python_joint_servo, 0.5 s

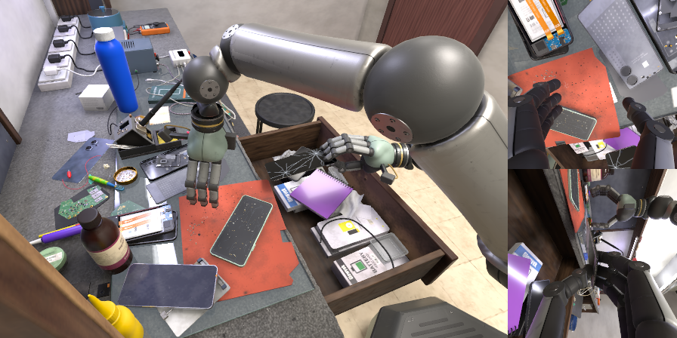R joints 77 -2 -89 97 -3 -24 78, 443 397 60, 24 97 -8, 2 8 100, 0, tips 0 -6 145, 23 11 144, 0 10 143, -23 6 147. L joints -19 138 -17 72 -68 52 -114, 408 687 56, -5 6 -100, 95 -31 -7, 94, tips 0 57 146, 23 -55 147, 0 -55 147, -23 -55 147. Torso joints 404. Camera -27 682 514, 70 -15 -70, -19 -98 2
right.servo_j([1.335, -0.041, -1.549, 1.685, -0.047, -0.413, 1.354])
right.gripper.move(0.000)
right.move_thumb(0.000, -0.006, 0.145)
right.move_index(0.023, 0.011, 0.144)
right.move_middle(0.000, 0.010, 0.143)
right.move_ring(-0.023, 0.006, 0.147)
left.servo_j([-0.337, 2.417, -0.295, 1.255, -1.179, 0.908, -1.998])
left.gripper.move(0.094)
left.move_thumb(0.000, 0.057, 0.146)
left.move_index(0.023, -0.055, 0.147)
left.move_middle(0.000, -0.055, 0.147)
left.move_ring(-0.023, -0.055, 0.147)
torso.move(0.404)

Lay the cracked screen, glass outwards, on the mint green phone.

right.servo_j([1.334, -0.041, -1.550, 1.685, -0.044, -0.412, 1.352])
right.move_thumb(0.000, 0.008, 0.138)
right.move_index(0.023, 0.000, 0.138)
right.move_middle(0.000, 0.004, 0.141)
right.move_ring(-0.023, -0.011, 0.139)
left.servo_j([-0.164, 2.363, -0.316, 1.362, -1.293, 0.827, -1.694])
left.move_thumb(0.000, 0.057, 0.145)
left.move_middle(0.000, -0.056, 0.147)
